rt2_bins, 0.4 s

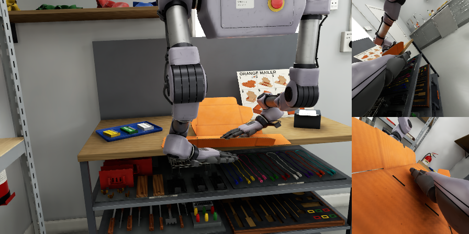R 297 -90 759, -5 29 -96, -7 95 29, 29, tips 56 104 74, 30 143 97, 5 154 101, -20 144 97, -44 122 85. L 85 77 745, 15 -34 -93, -37 85 -38, 26, tips 55 -104 74, 30 -139 102, 5 -151 106, -20 -142 101, -44 -122 85. Base. Camera -893 311 1214, 97 -8 -23, -10 -99 -4

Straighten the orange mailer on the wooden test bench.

0 128 128 128 128 128 128 216 128 128 128 128 128 128 128 127 128 128 128 129 128 128 128 132 146 129 128 128 128 185 128 128 128 128 128 128 128 128 128 128 128 128 128 128 128 128 128 128
